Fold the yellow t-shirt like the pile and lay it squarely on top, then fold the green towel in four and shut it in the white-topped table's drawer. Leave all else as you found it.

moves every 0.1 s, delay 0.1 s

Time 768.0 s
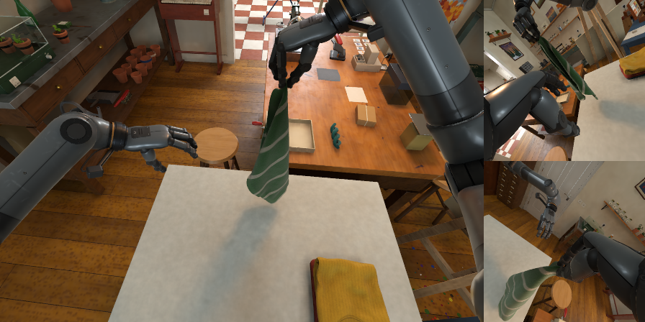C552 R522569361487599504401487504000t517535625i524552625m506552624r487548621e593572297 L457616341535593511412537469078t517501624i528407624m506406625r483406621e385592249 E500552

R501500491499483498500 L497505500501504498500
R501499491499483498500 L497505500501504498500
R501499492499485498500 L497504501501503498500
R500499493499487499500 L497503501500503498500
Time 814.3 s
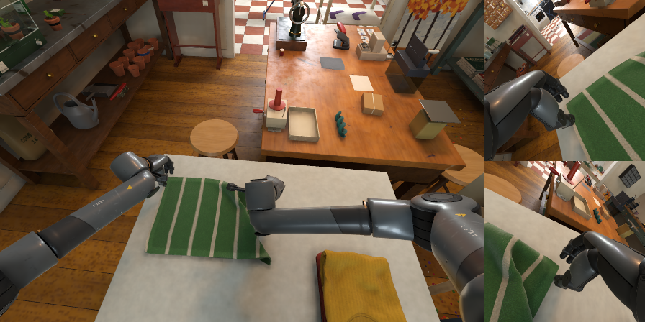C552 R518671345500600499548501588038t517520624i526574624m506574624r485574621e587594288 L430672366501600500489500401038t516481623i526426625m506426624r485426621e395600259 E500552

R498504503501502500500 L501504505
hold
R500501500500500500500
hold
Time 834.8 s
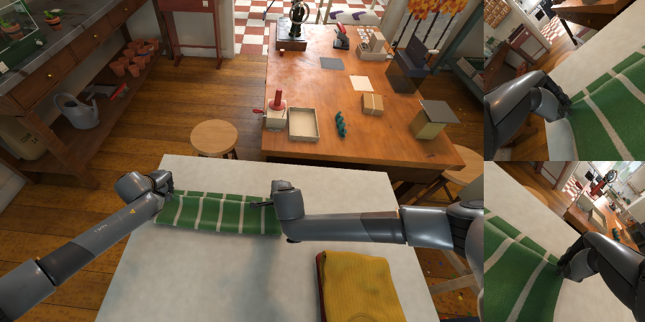C552 R527676344500600500510500599001t517536625i524552625m506554625r487548621e599589283 L433677353500600500490500401001t516466625i524448625m506448625r487453621e395604249 E500552

R500494499 L500494498
L500496499
R499499499
hold
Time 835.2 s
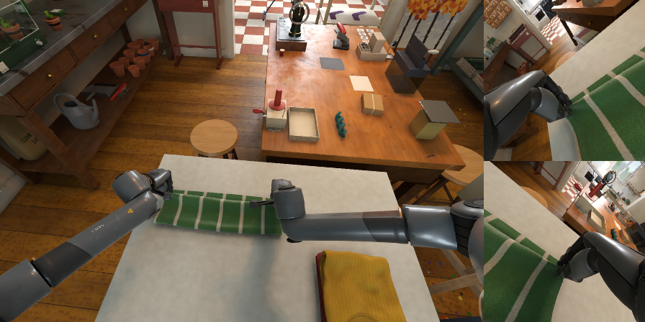C552 R527675344500600500511500599001t517536625i524552625m506554625r487548621e599588283 L433676353500600500490500401001t516466625i524448625m506448625r487453621e395604249 E500552

R500500500
hold
Rt501517494i499492497m500497498r500504500 Lt502483494i499508497m500503498r500496500
Rt500500498i501507500m500510500r499514502 Lt501499498i501493500m500490500r498483502
Rt500483499i502523501m500517500r498525502 Lt501516500i502477501m500475501r498473501
Rt500477499i502525499m500520500r498524500 Lt500522500i502475500m500480500r498472500
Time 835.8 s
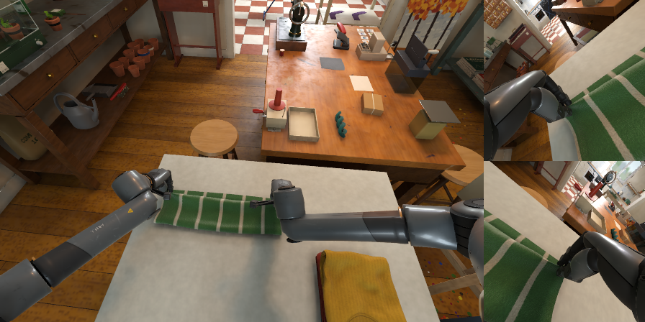C552 R527675344500600500511500599003t517536624i524554626m506556625r487552622e599588283 L433676353500600500490500401003t516465624i524447626m506445625r487448622e395604249 E500552

Rt500478500i502520499 Lt500521500i502480499m500487499r498484499
Rt500489499i501510498m500511499r499508498 Lt500510499i501490498m500492498r499492498
Rt500497500r499506499 Lm500494499r500497499
Ri500501500
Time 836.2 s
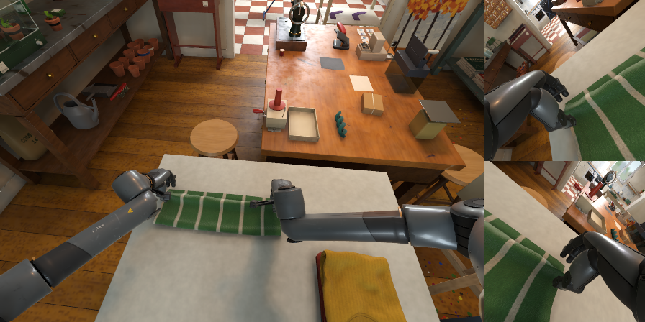C552 R527675344500600500511500599049t517513623i527579625m506578625r485577621e599588283 L433676353500600500490500401048t517486624i526421625m506423624r485421621e395604249 E500552

hold
hold
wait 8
R500498500 L500498500
R500495500 L500495500
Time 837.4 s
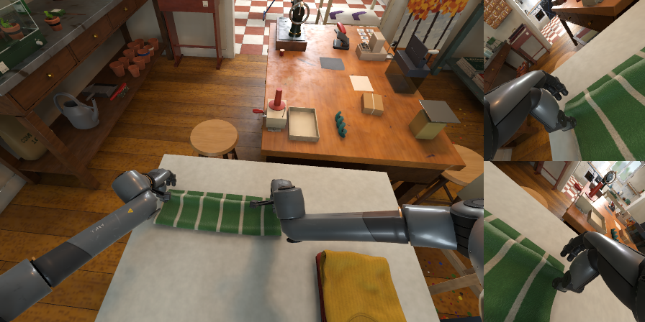C552 R527675344500600500511500599050t517514624i527580625m506580624r484580621e599588283 L433676353500600500490500401050t517486624i527420624m506420624r484420621e394603249 E500552

R501490500 L500490500
R501485501 L500485501
R502482501e506488503 L499482501
R502481501 L499481501
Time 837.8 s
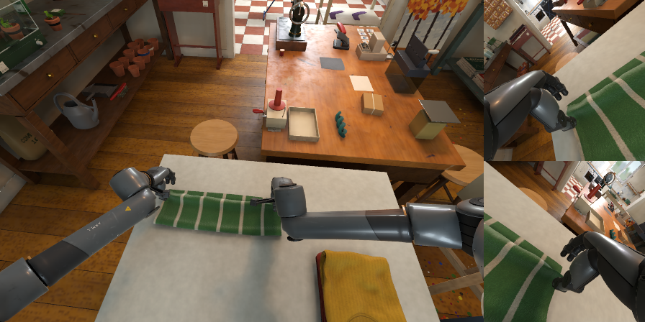C552 R527670344500600500511500599050t517514624i527580625m506580624r484580621e601585283 L433671353500600500490500401050t517486624i527420624m506420624r484420621e392601249 E500552

R501481501 L499481501
R501481501 L499481501
R501484501 L500484501
R501489501 L500489501
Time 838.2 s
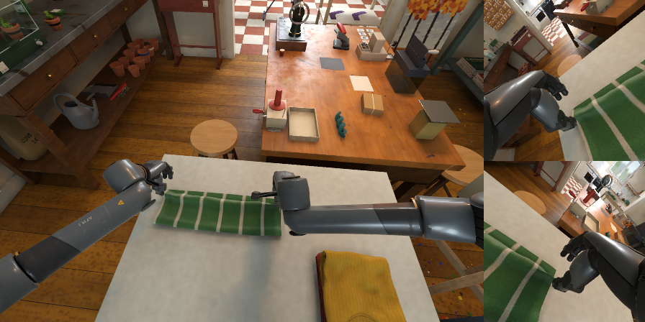C552 R528662344500600500511499599050t517514624i527580625m506580624r484580621e604581283 L433663353500600500490500401050t517486624i527420624m506420624r484420621e390599249 E500552

R500494500 L500494501
hold
hold
R501500500
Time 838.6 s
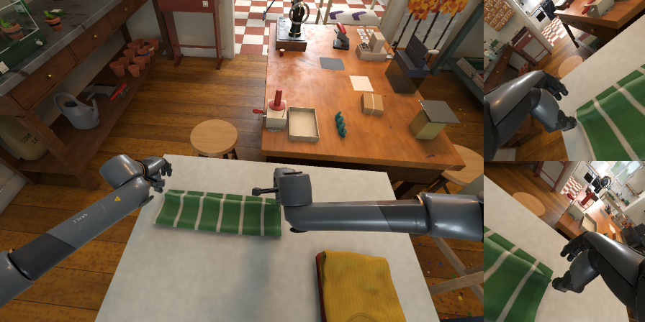C552 R528660344500600500511500599050t517514624i527580625m506580624r484580621e604581284 L433661354500600500490500401050t517486624i527420624m506420624r484420621e390598249 E500552

R501499500 L501500499500501501500t500506500i501495500m500494500r499494500
R502499499 L502500499500502501500t500507500i501493500m500493500r499493500
R502498498 L504499499500504500500
R503497498 L505499498500505499500t500503500
R504496497501500500500 L506500497500506500500
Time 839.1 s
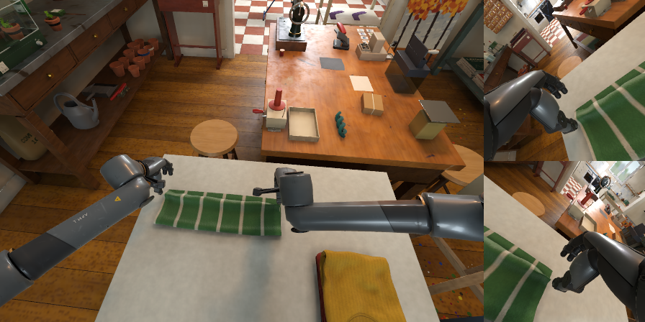C552 R529659344500600500511500599050t517514624i527580625m506580624r484580621e605580283 L434660353500600500485500401063t517493624i527414624m506413624r484413621e389597250 E500552

R505495496 L508500497500508500500
R507493495501500500500 L511500496500511500500
R508491494502500500500 L513500495500513500500
R509491493 L515500495500515500500
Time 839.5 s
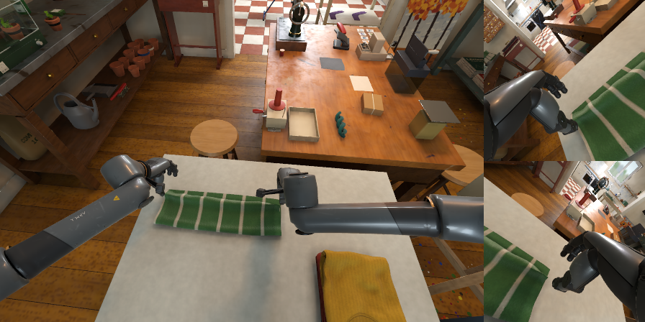C552 R531656342500600502511498599050t517514624i527580625m506580624r484580621e608578280 L438661352500600500472500404064t517494624i527413624m506413624r484413621e387595251 E500552

R511491492501500499500e510489494 L516500494500516500500
R511491492502500499500 L517499494500517500500
R511490492 L517499494500518500500
R511491491501500500500 L517499494500518500500
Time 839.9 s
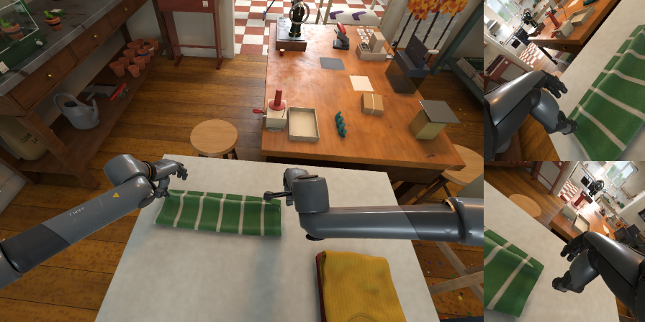C552 R536652339501600505511495599050t517514624i527580625m506580624r484580621e613574277 L445660349499600500449500414064t517494624i527413624m506413624r484413621e386591255 E500552

R512492491502500500500 L517500494499518499500
R512493490 L517500493499518499500
R512492490501500500500 L516500494500517500500
R512492491502500500500 L516500494500517500500
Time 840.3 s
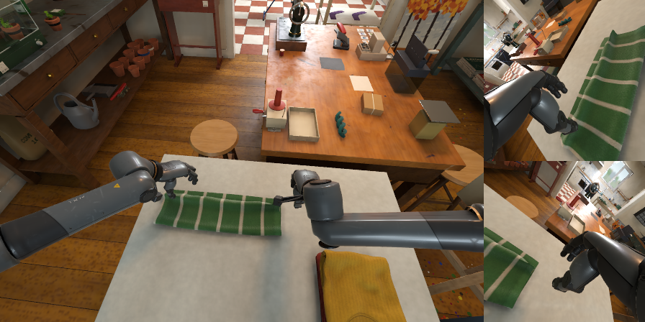C552 R541649335501600507511493599050t517514624i527580625m506580624r484580621e617570272 L452660346499600500428500430064t517494624i527413624m506413624r484413621e385586261 E500552

R512493491 L517500494499516500500
R512493490502500500500 L516501494499515500500
R513493490 L516503494500514500500
R513494490501500499500 L516505494500514499500e505497513
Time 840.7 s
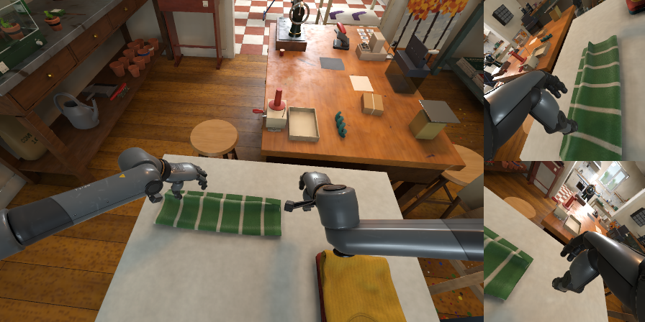C552 R546646331501600510511490599050t517514624i527580625m506580624r484580621e621565266 L459661344499600500414499449064t517494624i527413624m506413624r484413621e387585267 E500552

R513493491502500499500 L516506494500514499500
R513494490 L515507495500514500500
R512494490501500500500 L515508494499514500500
R513494490502500500500 L515509494499514500500
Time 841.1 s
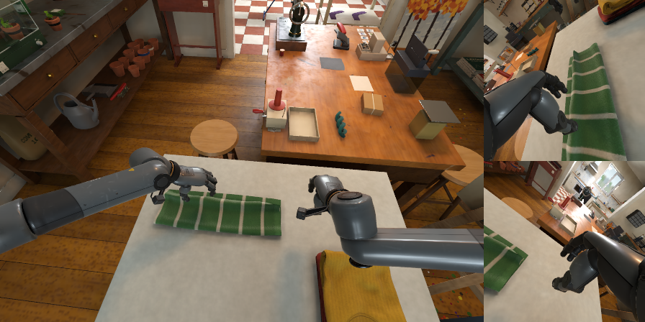C552 R552643327502599512510488599050t517514624i527580625m506580624r484580621e624560260 L466664341500600500405500468064t517494624i527413624m506413624r484413621e390585272 E500552

R513495489502500500500 L515510495500514500500
R513495490 L514511495500513500500
R512496490501500500500 L514511495500513500500
R511496491502499500500 L512510495500512500500
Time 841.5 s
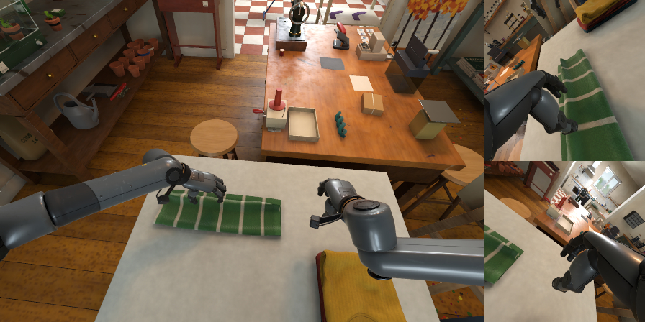C552 R557641323501599514510486598050t517514624i527580625m506580624r484580621e626554254 L472668339500600500401500488064t517494624i527413624m506413624r484413621e395588277 E500552

R510497492 L511509496500511500500
R508497493501500500500 L509508496500509500500
R507498494 L508507497500507500500
R506499496 L506506498500505500500
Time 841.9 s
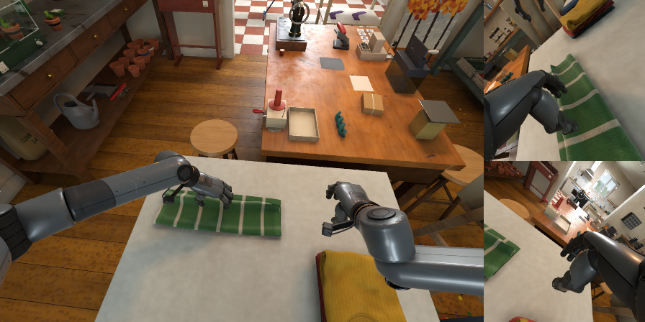C552 R562639319502599516510484598050t517514624i527580625m506580624r484580621e627549250 L477672337499600500400499504064t517494624i527413624m506413624r484413621e400590280 E500552

R505499497501500500500 L504504499500504500500
R503499498 L503503499500503500500
R502499498 L502502499500502500500
R501500499
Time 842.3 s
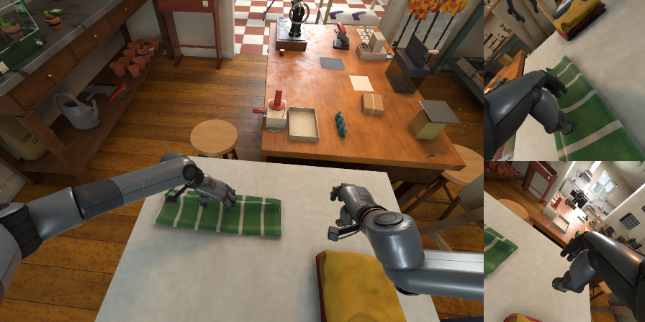C552 R563639318502598517510483598050t517514624i527580625m506580624r484580621e627548248 L479674337499600500400499509064t517494624i527413624m506413624r484413621e401591281 E500552

hold
hold
hold
L500502500
L500505500
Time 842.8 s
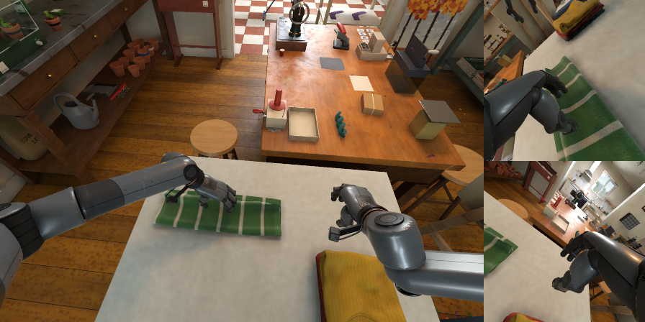C552 R564639318502598517510483598050t517514624i527580625m506580624r484580621e627547248 L479675337499600500401499510064t517494624i527413624m506413624r484413621e402591281 E500552

L501508500
L502510500
L502511500
L501511500500501500500
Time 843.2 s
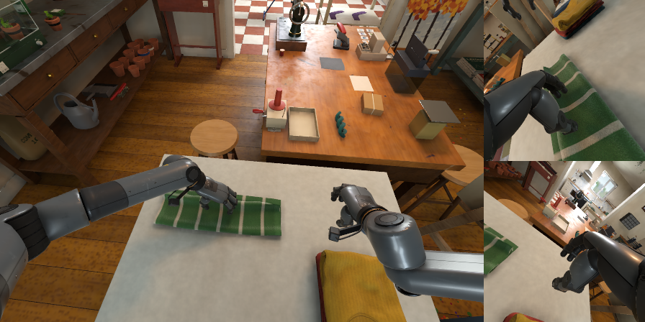C552 R564639318502598517510483598050t517514624i527580625m506580624r484580621e627547248 L480679337499600500401499510064t517494624i527413624m506413624r484413621e404593281 E500552

L501509500
L501506500
L500503500
hold
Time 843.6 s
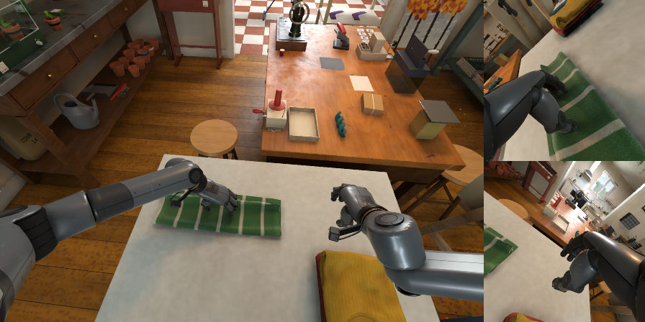C552 R564639318502598517510483598050t517514624i527580625m506580624r484580621e627547248 L480681337500600500401500511064t517494624i527413624m506413624r484413621e405595281 E500552

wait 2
L500500500
L500502500
L500503500
L500503500
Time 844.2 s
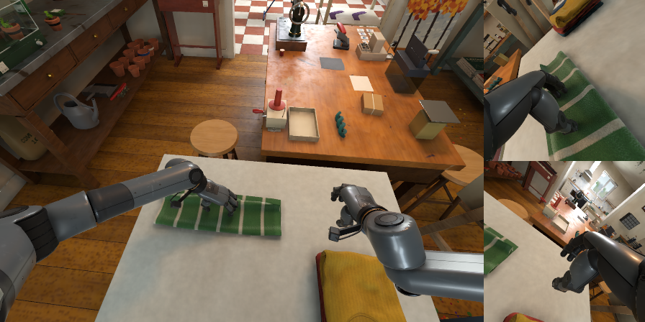C552 R564639318502598517510483598050t517514624i527580625m506580624r484580621e627547248 L480682337500600500401500511064t517494624i527413624m506413624r484413621e406595281 E500552

L500503500
L500503500
L500503500
hold
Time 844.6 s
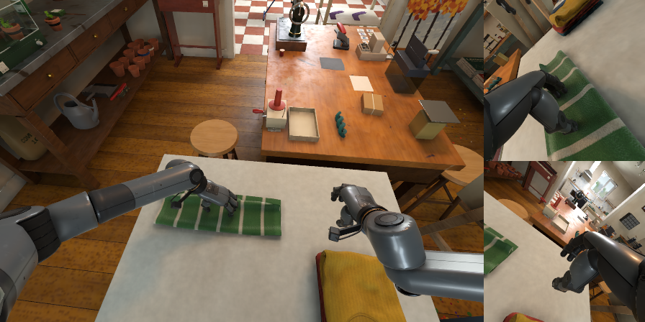C552 R564639318502598517510483598050t517514624i527580625m506580624r484580621e627547248 L480683337500600500401500511064t517494624i527413624m506413624r484413621e406595282 E500552

R500500500
L500503500i500499501m500499501
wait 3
Lt500496500i500501500m500503500r500503500
Lt500495500i500502499m500505500r500505500
Lt500495500i500503499
Lt500495500i500504500m500505500r500505500
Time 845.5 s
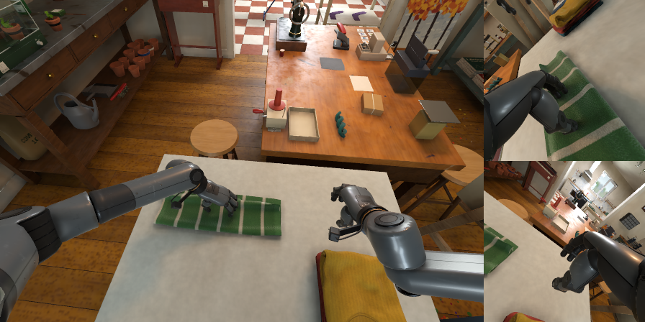C552 R564639318502598517510483598050t517514624i527580625m506580624r484580621e627547248 L480683337500600500401500511060t517492624i527415625m506416625r484416621e406595282 E500552

Lt500495500i499505500m500505500r500505500
Lt500495500i499506500m500505500r500505500
Lt500495500m500505500r500505500
Li500505500m500505500r500505500
